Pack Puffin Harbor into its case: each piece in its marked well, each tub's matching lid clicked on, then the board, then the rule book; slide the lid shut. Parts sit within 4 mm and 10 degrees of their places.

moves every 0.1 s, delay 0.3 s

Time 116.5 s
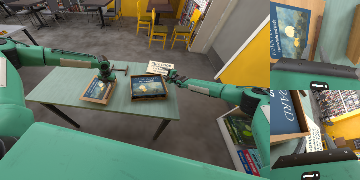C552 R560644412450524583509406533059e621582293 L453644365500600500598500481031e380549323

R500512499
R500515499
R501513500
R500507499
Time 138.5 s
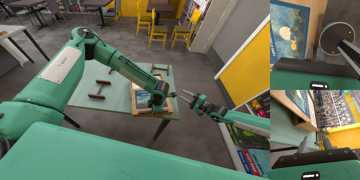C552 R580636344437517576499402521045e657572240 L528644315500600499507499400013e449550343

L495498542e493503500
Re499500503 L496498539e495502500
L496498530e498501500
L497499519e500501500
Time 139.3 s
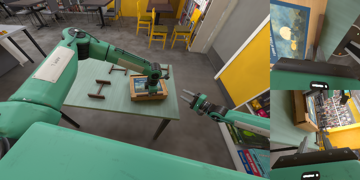C552 R580635344437517576499402521045e657572239 L526643346500600499508499400013e441551344

L499498500
hold
L499500500500500500517
hold
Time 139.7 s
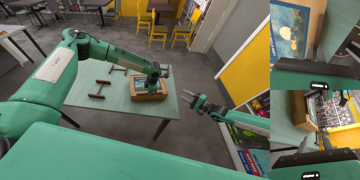C552 R580635344437517576499402521045e658571239 L526643348500600500508500400013e441551344

L499499499
hold
L499498498
L499491498
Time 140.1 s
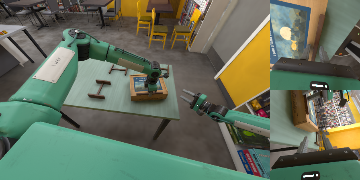C552 R580635344437517576499402521045e658571239 L526643348500600499508499400030e441551344

L497480496
L493467487e491478498
L488458477500500500530
L483460466
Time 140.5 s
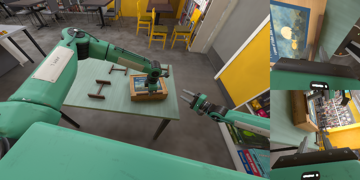C552 R580635344437517576499402521045e657571239 L526641348500600500508500400030e440550344

L480471460
L485488469
L491503483e498497499
L496507492e502500500
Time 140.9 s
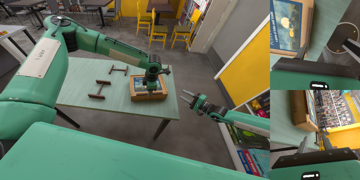C552 R580635344437517576499402521045e657572240 L520625337500600500508500400060e434540343

Le500503501
hold
hold
hold
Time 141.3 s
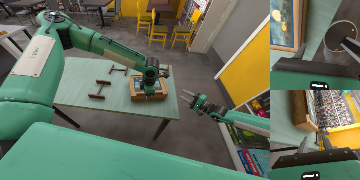C552 R580635344437517576499402521045e657572240 L517625330500600500508500400060e431537342

hold
hold
hold
hold
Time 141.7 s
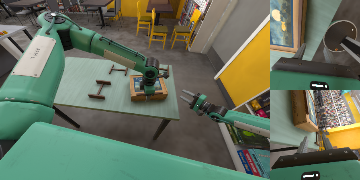C552 R580636344437517576499402521045e657572240 L517625330500600500508500400060e431538342

hold
hold
hold
hold
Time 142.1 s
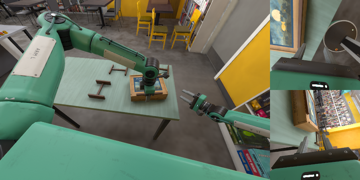C552 R580636344437517576499402521045e657572240 L517625330500600500508500400060e431538342

hold
hold
hold
hold
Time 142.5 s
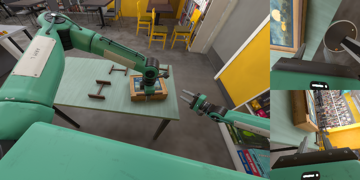C552 R580636344437517576499402521045e657572240 L517625330500600500508500400060e431538342

done
